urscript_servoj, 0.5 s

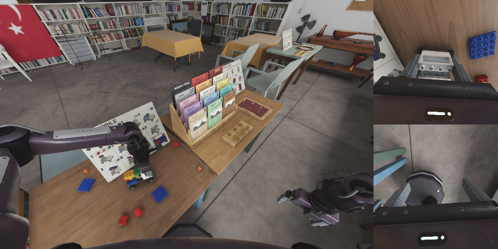R joints 62 109 -96 123 -58 -9 -39, 236 -451 104, 0 0 -100, -63 -77 0, 110. L joints 84 45 -112 102 -65 -9 -102, 432 204 71, 0 0 -100, -92 -38 0, 63. Torso joints 765. Base. Head 0 46. Camera 133 -2 717, 70 0 -72, 0 -100 0
servoj([1.0853, 1.8941, -1.6670, 2.1503, -1.0172, -0.1608, -0.6822]) # right
rq_move(0) # right
servoj([1.4726, 0.7920, -1.9571, 1.7828, -1.1340, -0.1644, -1.7822]) # left
rq_move(109) # left
set_torso([0.765])
set_base([0.000, 0.000, 0.0000])
set_head([-0.0009, 0.7980])

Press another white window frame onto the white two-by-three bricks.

servoj([1.0860, 1.8956, -1.6657, 2.1518, -1.0190, -0.1602, -0.6819]) # right
servoj([1.4731, 0.7945, -1.9573, 1.7894, -1.1361, -0.1669, -1.7784]) # left
rq_move(86) # left
set_head([0.0011, 0.8004])
